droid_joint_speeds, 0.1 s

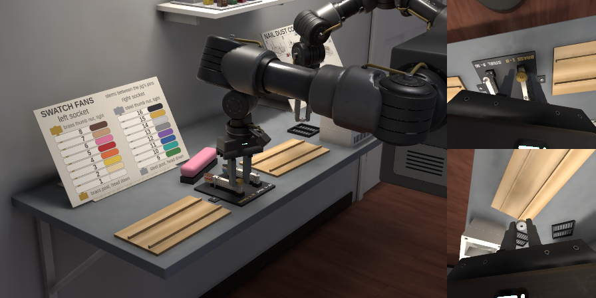R joints 112 30 -131 95 -63 5 -157, 583 -329 110, 13 -16 -98, 77 63 0, 20. L joints 95 3 -112 80 -70 9 142, 548 50 53, 0 1 -100, 43 90 0, 29. Torso joints 686. Base. Camera -303 1290 743, 55 -75 -37, -81 -59 0

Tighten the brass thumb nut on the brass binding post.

[0.00, 0.00, 0.00, 0.00, 0.00, 0.00, 0.00, 1.00, 0.00, 0.00, 0.00, 0.00, 0.00, 0.00, 0.00, 0.74, 0.000, 0.000, 0.000, 0.00]
